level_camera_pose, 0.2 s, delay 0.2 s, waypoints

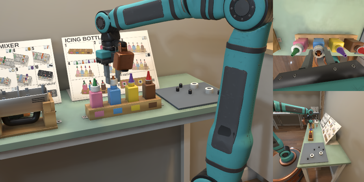R -106 367 1292, 0 100 0, 83 0 56, 34. Camera 506, -1 31 95, 100 4 0
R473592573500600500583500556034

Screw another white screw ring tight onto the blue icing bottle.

R473594573500600500583500556000
